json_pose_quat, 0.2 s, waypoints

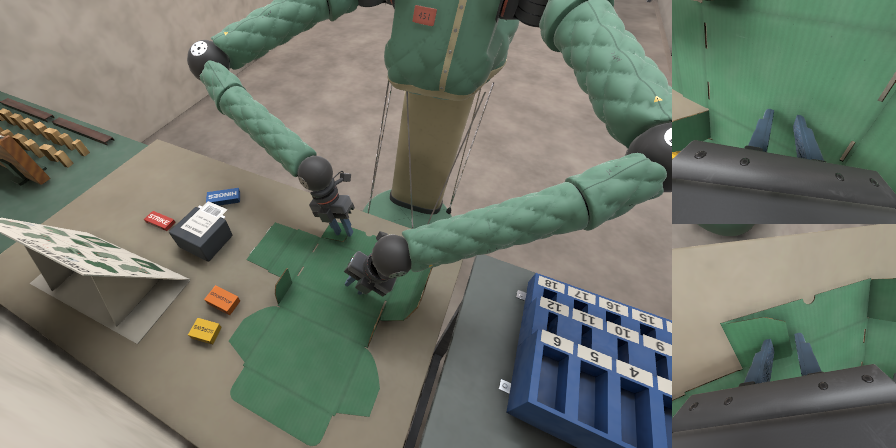R 660 -69 35, 0 35 -94, 0 94 35, 31. L 803 31 21, 0 -40 -92, 0 92 -40, 29. Base. Camera 1186 188 781, -56 -30 -77, -43 90 -3
{"right": {"position": [0.660, -0.069, 0.035], "rotation": [0.000, 0.001, 0.984, 0.180], "gripper": 0.031}, "left": {"position": [0.803, 0.031, 0.021], "rotation": [0.002, -0.002, -0.979, 0.203], "gripper": 0.029}, "base": [0.000, 0.000, 0.000]}

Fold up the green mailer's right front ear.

{"right": {"position": [0.660, -0.068, 0.028], "rotation": [0.003, 0.000, 0.984, 0.177], "gripper": 0.030}, "left": {"position": [0.801, 0.029, 0.013], "rotation": [0.002, -0.004, -0.978, 0.207], "gripper": 0.030}, "base": [0.000, 0.000, 0.001]}
